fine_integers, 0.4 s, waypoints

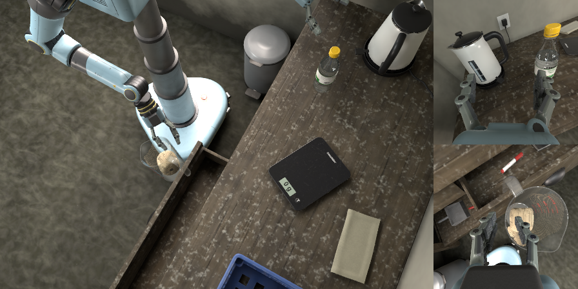R 268 -328 870, 61 -30 -74, -52 -85 -9, 38. L 585 248 1055, 93 -21 -29, -29 -91 -28, 104. Camera 706 -618 2099, -22 28 -93, 87 48 -7
26833,-32762,86953,27055,-8085,10829,3786,58480,24767,105510,-24024,6412,-18405,10396

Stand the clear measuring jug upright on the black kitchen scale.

26825,-32772,86943,27063,-8095,10820,0,58458,24777,105520,-24018,6412,-18413,10400
